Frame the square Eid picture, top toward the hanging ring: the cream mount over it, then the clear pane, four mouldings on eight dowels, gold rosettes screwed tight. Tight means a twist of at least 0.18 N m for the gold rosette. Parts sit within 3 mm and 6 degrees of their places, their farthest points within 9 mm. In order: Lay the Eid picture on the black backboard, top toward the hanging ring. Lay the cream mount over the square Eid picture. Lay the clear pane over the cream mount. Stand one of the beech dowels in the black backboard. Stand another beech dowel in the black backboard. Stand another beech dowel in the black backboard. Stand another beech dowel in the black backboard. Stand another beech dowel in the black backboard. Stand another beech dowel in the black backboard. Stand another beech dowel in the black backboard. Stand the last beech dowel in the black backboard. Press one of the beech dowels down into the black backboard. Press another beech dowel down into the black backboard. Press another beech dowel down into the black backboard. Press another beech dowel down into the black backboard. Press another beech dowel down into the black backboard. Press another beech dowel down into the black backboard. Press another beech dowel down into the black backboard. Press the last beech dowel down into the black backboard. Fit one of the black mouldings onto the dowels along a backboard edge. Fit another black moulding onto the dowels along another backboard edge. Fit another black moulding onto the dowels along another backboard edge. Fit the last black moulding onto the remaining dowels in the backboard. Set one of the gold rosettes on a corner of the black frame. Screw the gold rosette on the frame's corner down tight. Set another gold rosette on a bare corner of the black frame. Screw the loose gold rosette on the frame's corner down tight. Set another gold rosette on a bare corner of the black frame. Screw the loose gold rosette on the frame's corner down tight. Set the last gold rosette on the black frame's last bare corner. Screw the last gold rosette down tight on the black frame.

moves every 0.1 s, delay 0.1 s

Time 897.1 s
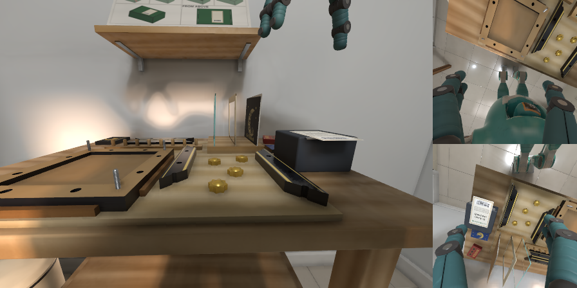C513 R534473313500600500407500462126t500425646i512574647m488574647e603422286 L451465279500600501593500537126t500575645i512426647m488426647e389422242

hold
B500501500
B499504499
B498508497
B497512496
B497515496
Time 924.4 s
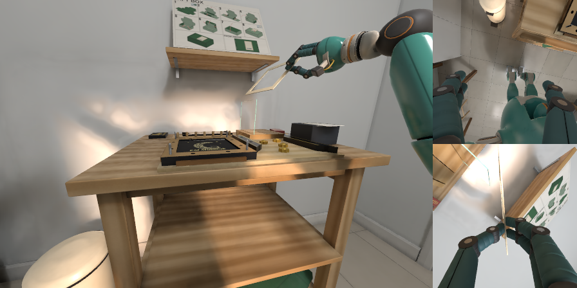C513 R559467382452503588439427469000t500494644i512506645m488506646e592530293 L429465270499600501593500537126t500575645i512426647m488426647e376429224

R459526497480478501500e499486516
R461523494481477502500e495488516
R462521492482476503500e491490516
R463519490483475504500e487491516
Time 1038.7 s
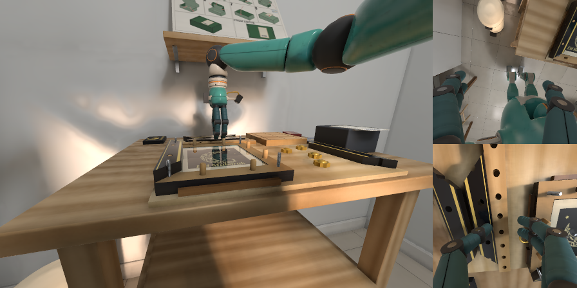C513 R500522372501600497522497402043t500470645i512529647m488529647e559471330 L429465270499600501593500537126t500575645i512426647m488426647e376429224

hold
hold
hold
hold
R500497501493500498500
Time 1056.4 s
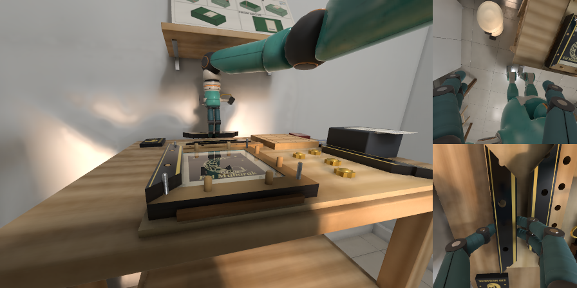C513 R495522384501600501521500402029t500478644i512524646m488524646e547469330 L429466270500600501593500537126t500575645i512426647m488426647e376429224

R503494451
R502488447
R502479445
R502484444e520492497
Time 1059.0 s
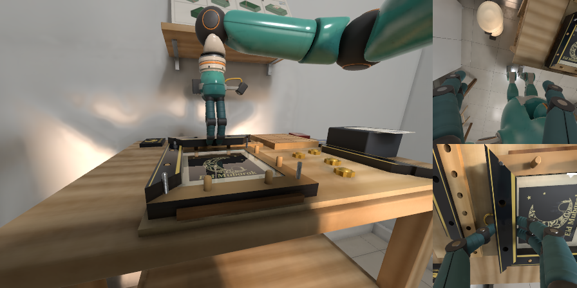C513 R496519339500600500522500402029t500478644i512524646m488524646e570470329 L429466270499600501593500537126t500575645i512426647m488426647e376429224

R500510499
R500512499
R500513499
R500516499
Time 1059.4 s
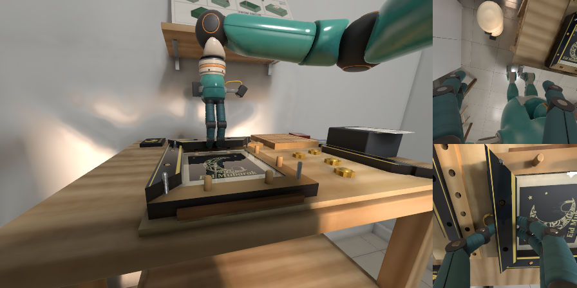C513 R496520339500600500522500402029t500478644i512524646m488524646e570470329 L429466270499600501593500537126t500575645i512426647m488426647e376429224

R500518499
R501517499
R501517499
hold
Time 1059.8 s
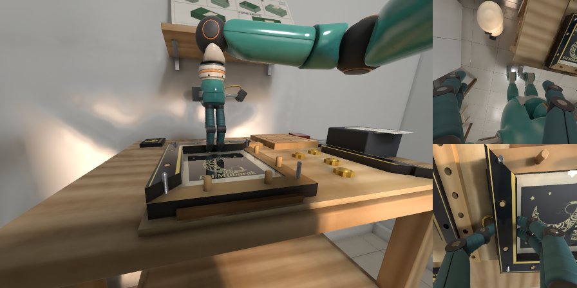C513 R496523340499600501522501402029t500478644i512524646m488524646e570472329 L429466270499600501593500537126t500575645i512426647m488426647e376429224

hold
hold
R501511499t500519493i500485496m500485496
R501506499t500500499i500499500m500499500
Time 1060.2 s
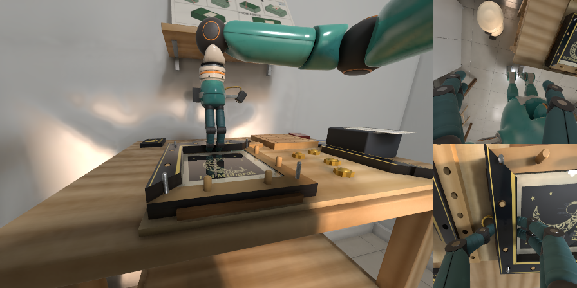C513 R496523340499600500522501402029t500478644i512524646m488524646e570472329 L429466270499600501593500537126t500575645i512426647m488426647e376429224

R500503499t500499500i500501500m500501500
R500500499t500498500i500503500m500503500
R501497500t500498500i500503500m500503500
R500495500
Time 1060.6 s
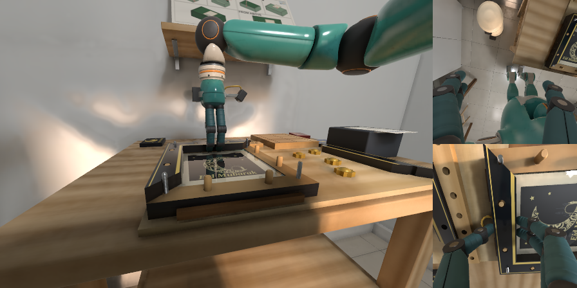C513 R496523339500600500522500402035t500474644i512526646m488527646e570472329 L429465270500600501593500537126t500575645i512426647m488426647e376429224

R500489500
R500483503
R502481520t500499500
R503485537t500498501i500501501
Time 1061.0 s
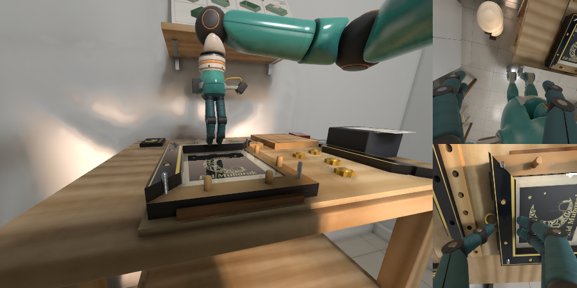C513 R496517341500600500522500402037t500473644i512528646m488528646e569470329 L429465270499600501593500537126t500575645i512426647m488426647e376429224

R504497549t500497501m500501500e492495501
R504508554t500497501
R504512553i500501500m500501501
R504511548
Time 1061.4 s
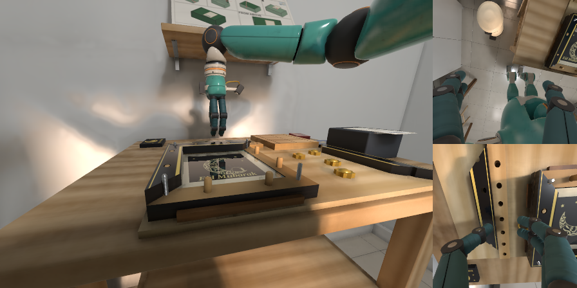C513 R498517362500600499522499402041t500471645i512529647m488529646e565468329 L429466270499600501593500537126t500575645i512426647m488426647e376429224

R503506537
R502503525
R501501513
hold
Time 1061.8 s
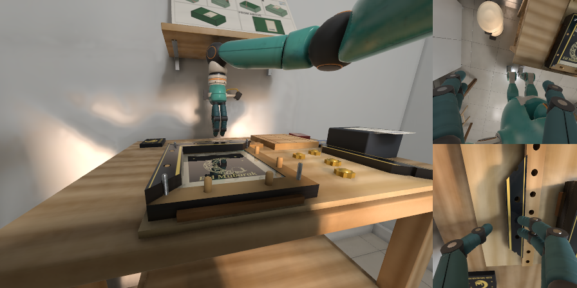C513 R500519376501600499522499402042t500470645i512530647m488529647e557469330 L429466270499600501593500537126t500575645i512426647m488426647e376429224

hold
hold
hold
R498503501507501502500
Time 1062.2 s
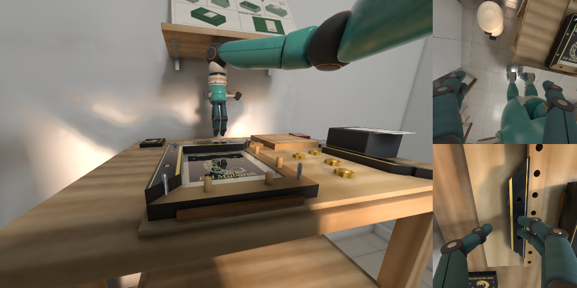C513 R500519377501600500522500402042t500470645i512530647m488529647e557469330 L429466270499600501593500537126t500575645i512426647m488426647e376429224

R498507501513501503500
R500509501509500502500
R500508500
R499507500
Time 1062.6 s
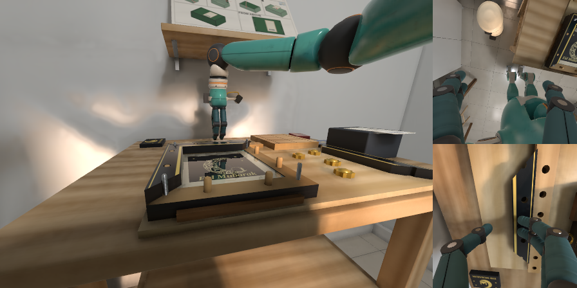C513 R499522377498599512521512403042t500470645i512530647m488529647e562471330 L429466270499600501593500537126t500575645i512426647m488426647e376429224

R499505501
R499505505
R498505509
R497505511
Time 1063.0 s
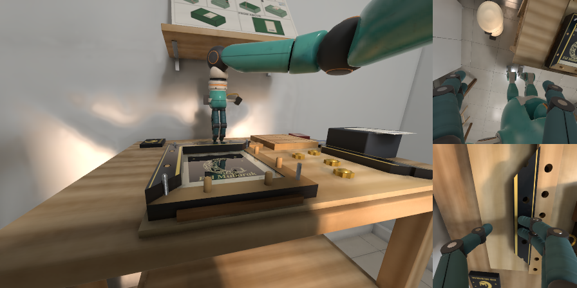C513 R499523378498599511521512403043t500470645i512530646m488530647e562472330 L429466270499600501593500537126t500575645i512426647m488426647e376429224

R498505512
R498505512
R498505511i500499501
R499503506501500500500m500502500
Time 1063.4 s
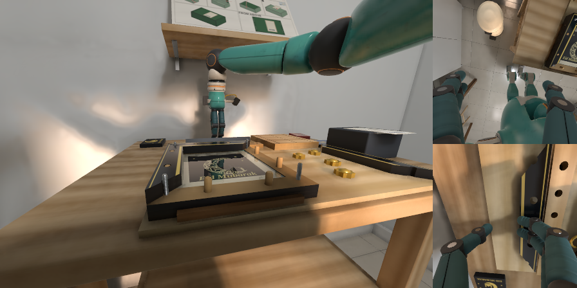C513 R498524383498599511521512403041t500470645i512529646m488528647e558472330 L429466270499600501593500537126t500575645i512426647m488426647e376429224

hold
hold
Ri500501500
hold
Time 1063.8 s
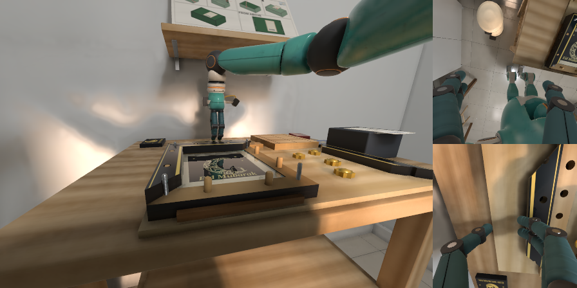C513 R498524384498599512521512403042t500470645i512529647m488530647e557472330 L429466270499600501593500537126t500575645i512426647m488426647e376429224

hold
R500497500m500499500
R500494499
R501495493497500499500
R502499486493500498500e501496499
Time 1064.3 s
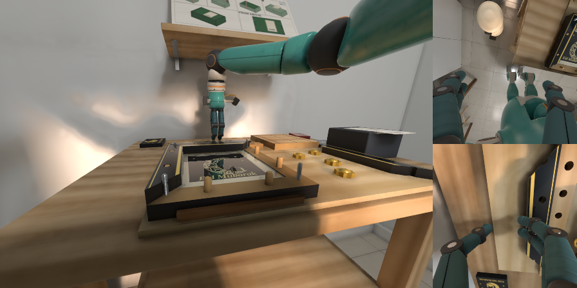C513 R498523384498599512521512403042t500470645i512529647m488530646e557471330 L429466270499600501593500537126t500575645i512426647m488426647e376429224

R503501483492500498500
R504501484493500499500
R502501490495500499500
hold
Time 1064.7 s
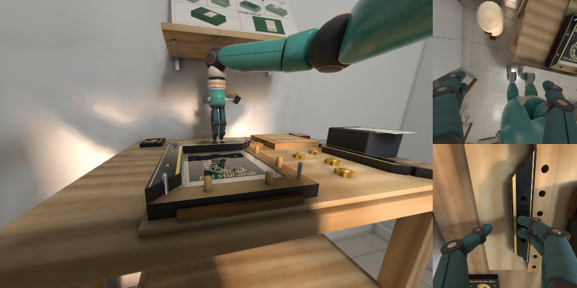C513 R499522377500600502521502402042t500470645i512529647m488529646e558470330 L429466270500600501593500537126t500575645i512426647m488426647e376429224

hold
hold
hold
R502500493
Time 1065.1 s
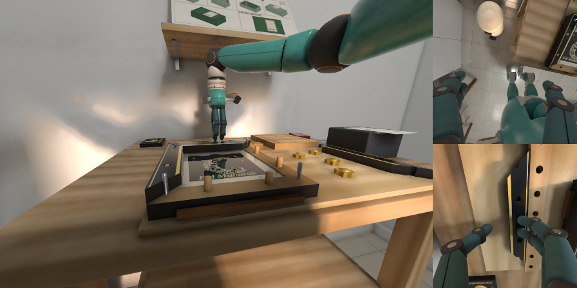C513 R499523376501600500521500402042t500470645i512530647m488529646e557470330 L429466270499600501593500537126t500575645i512426647m488426647e376429224

R504500487
R504503487
R502506490
R500506498
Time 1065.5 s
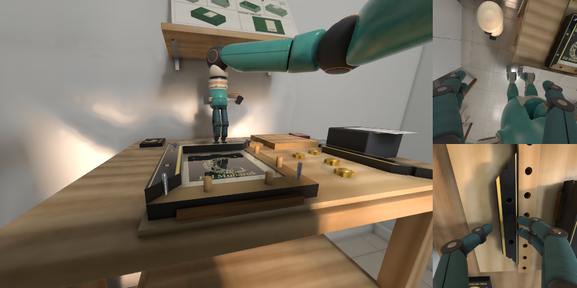C513 R500523371501600501521500402042t500470645i512530647m488529646e561471330 L429466270499600501593500537126t500575645i512426647m488426647e376429224

R499503507
R498502511
R498503512500500501500
R498506509
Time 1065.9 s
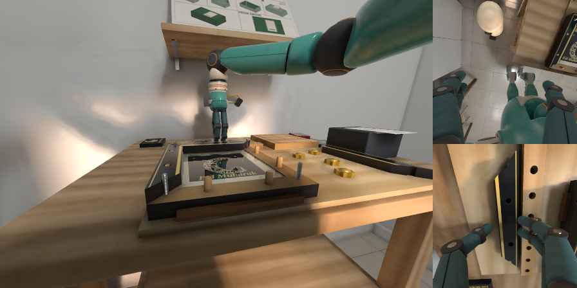C513 R500525374501600500521500402043t500470645i512530647m488530647e560472330 L429466270499600501593500537126t500575645i512426647m488426647e376429224

R499509506m500499500
R499506503
R499502501
hold
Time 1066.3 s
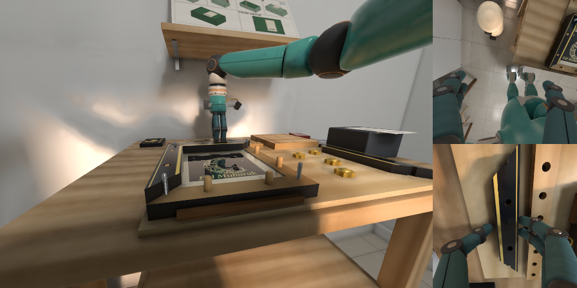C513 R499527376500600500521500402043t500470645i512530647m488530647e558473330 L429466270499600501593500537126t500575645i512426647m488426647e376429224

hold
Rt500504500i500495500m500496500
Rm500495500
Rt500504500i500494500m500495500
Rt500504500i500494500m500495500
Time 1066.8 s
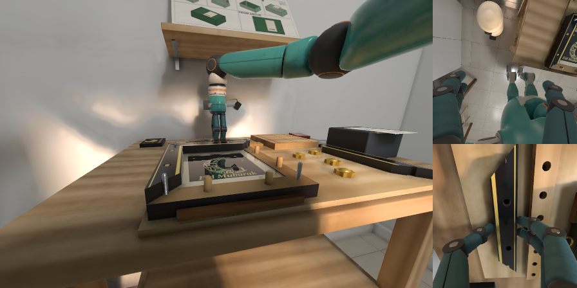C513 R499527376500600500521500402036t500473645i512527647m488527647e558473330 L429466270499600501593500537126t500575645i512426647m488426647e376429224

Rt500504500i500494500m500495500
Rt500501500i500498499m500499500
Rt500514495i500488496m500489496
Rt500528488i500478491m500478492
R500499500t500537480i500470487m500471488
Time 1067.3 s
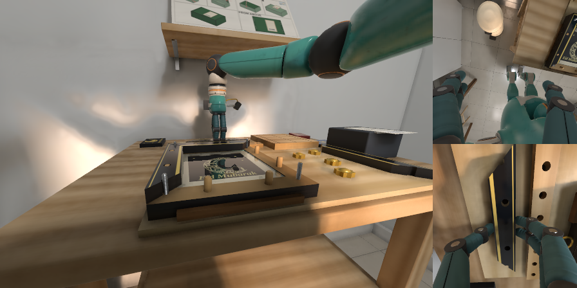C513 R499527376500600500521500402032t500475645i512524647m488524647e558473330 L429466270499600501593500537126t500575645i512426647m488426647e376429224

R500492500
R500485498t500536481i500470487m500471488
R501481488500500499500
R502480476
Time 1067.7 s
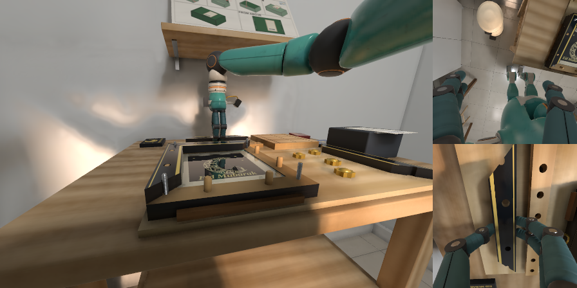C513 R499524376500600500521500402029t500477644i512523646m488523646e558472330 L429466270499600501593500537126t500575645i512426647m488426647e376429224

R503479464e523489497
R504480454
R505484446
R505490442
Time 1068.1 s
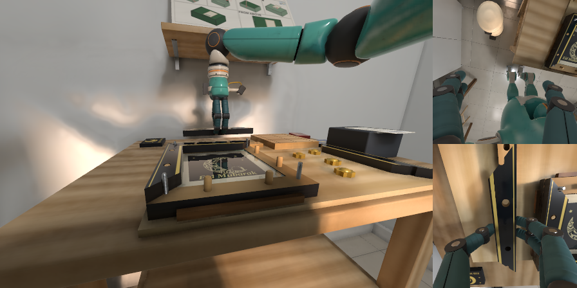C513 R500515361501600501521501402029t500477644i512523646m488523646e567467329 L429466270500600501593500537126t500575645i512426647m488426647e376429224

R505495439
R505499438e514497496
R505500437e510496497
R505500437e506497498
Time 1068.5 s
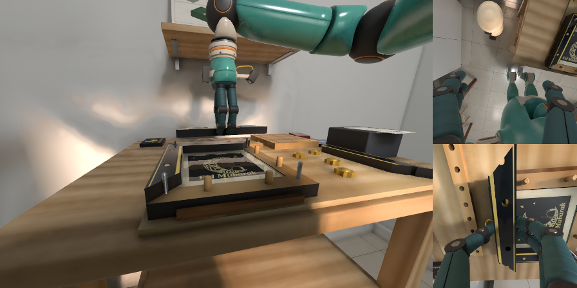C513 R502512335500600501521501402029t500477644i512523646m488523646e575466327 L429466270500600501593500537126t500575645i512426647m488426647e376429224

R505500438e500496499
R504500440
R504501445
R503500455
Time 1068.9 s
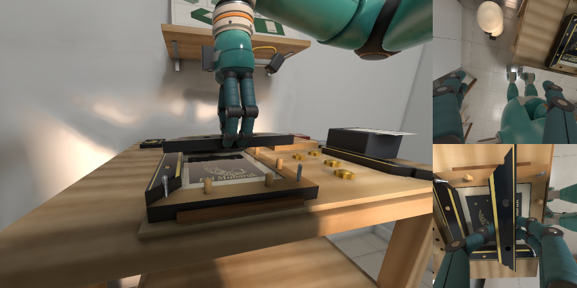C513 R505513308500600501521501402029t500477644i512523646m488523646e576465327 L429466270499600501593500537126t500575645i512426647m488426647e376429224

R502502469
R501505482
R500504492
R500501498499499500500
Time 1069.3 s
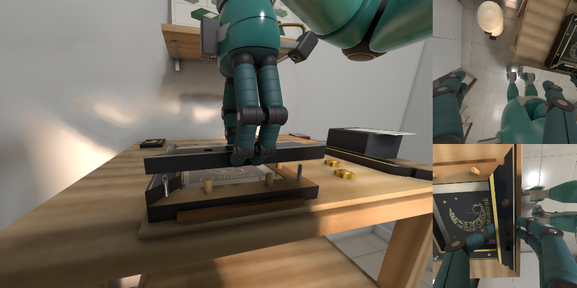C513 R506514294500600500521500402029t500477644i512523646m488523646e571466328 L429466270499600501593500537126t500575645i512426647m488426647e376429224

R500500500
hold
hold
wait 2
R500503500
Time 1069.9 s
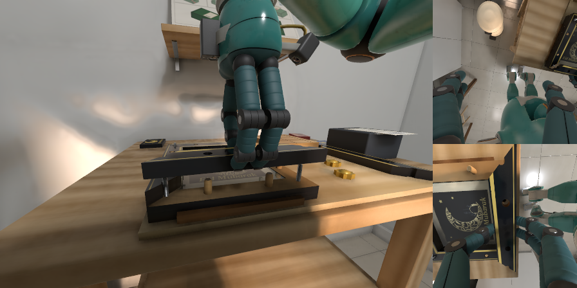C513 R506514293500600499522499402029t500477644i512523646m488523646e571466328 L429466270499600501593500537126t500575645i512426647m488426647e376429224

R499507500
R499508501
R499507502
R499506502
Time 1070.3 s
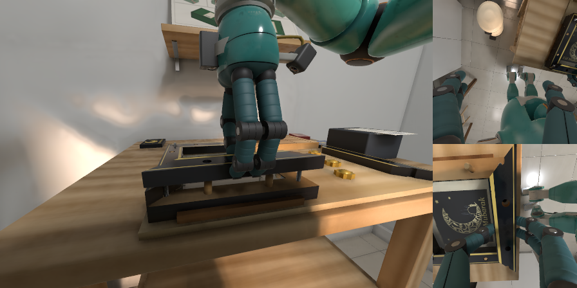C513 R506517293500600499522499402029t500477644i512523646m488523646e571468328 L429466270499600501593500537126t500575645i512426647m488426647e376429224

R500505502
R500505501
R500505501
R500504501
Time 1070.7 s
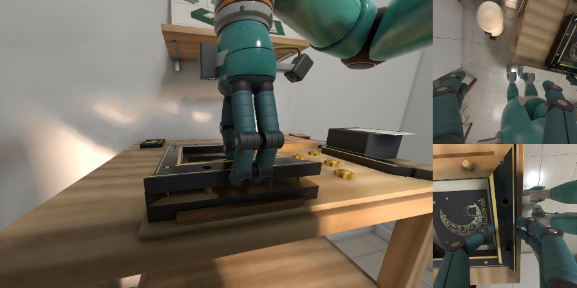C513 R506519294500600499522499402029t500477644i512523646m488523646e572469328 L429466270499600501593500537126t500575645i512426647m488426647e376429224

hold
hold
R499505500
R499509500
R499512500
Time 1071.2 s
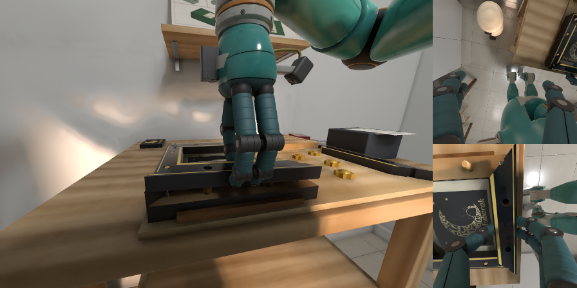C513 R506520294500600499522499402029t500477644i512523646m488523646e572470328 L429466270499600501593500537126t500575645i512426647m488426647e376429224

R499513500
R499515500
R499515500
R499515500
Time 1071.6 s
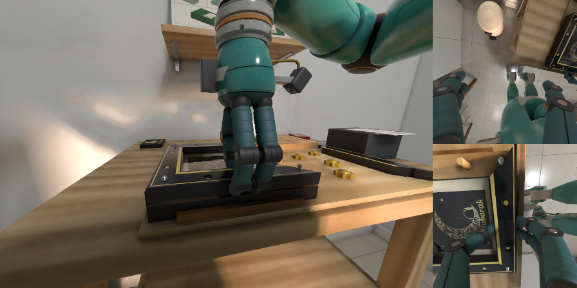C513 R506523294500600499522499402029t500477644i512523646m488523646e572472328 L429466270499600501593500537126t500575645i512426647m488426647e376429224

R499516500
hold
hold
hold
R500510499t500526488i500476492m500477492
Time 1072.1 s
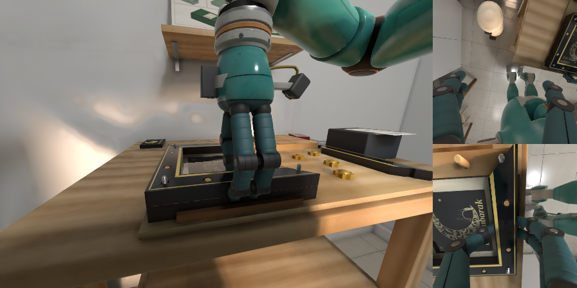C513 R505524294500600500522500402029t500478643i512524646m488524646e572472328 L429466270499600501593500537126t500575645i512426647m488426647e376429224

R500505499t500509497i500491498m500492498
R500501499t500499500i500501500m500501500
R499498500t500499500i500502500m500502500
R499497500t500498500i500503500m500503500
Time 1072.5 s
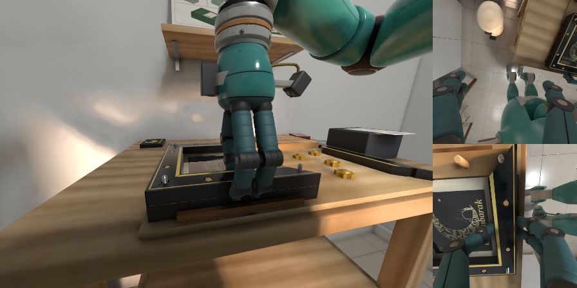C513 R506523294500600499522499402033t500475644i512525646m488525646e572472328 L429466270499600501593500537126t500575645i512426647m488426647e376429224

R500496500
R500491499t500499500e498490500
R502485501500501500500
R512481507500507500500
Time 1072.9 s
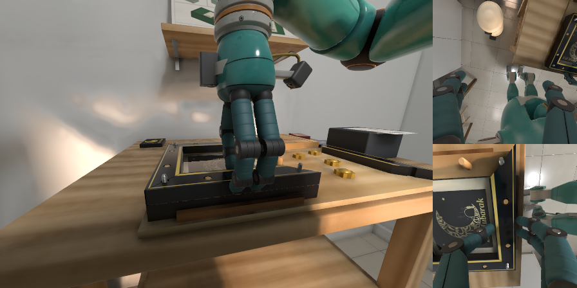C513 R506520294500600499522499402037t500474644i512527646m488528646e572469328 L429466270499600501593500537126t500575645i512426647m488426647e376429224

R524481515500514500500t500499500i500501500m500501500
R538489524500523500500t500497501
R549497531500529500500i500502500m500501500
R554500533500532499500t500497501m500501500
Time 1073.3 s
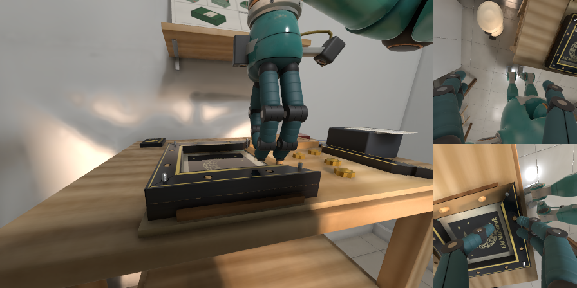C513 R518514302500600499496499400039t500472644i512528646m488528646e586463323 L429466270500600501593500537126t500575645i512426647m488426647e376429224

R554500533500532499500t500498501
R555500531500533500500
R557500528500533500500
R559500524500534499500
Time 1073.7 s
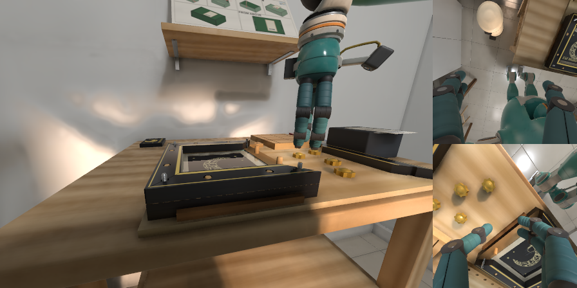C513 R542514316500600499449499414042t500470645i512529646m488529646e613454301 L429466270500600501593500537126t500575645i512426647m488426647e376429224

R560500521500534499500
R560500519501534500500e514476452
R559500517501533499500
R553502515500529499500
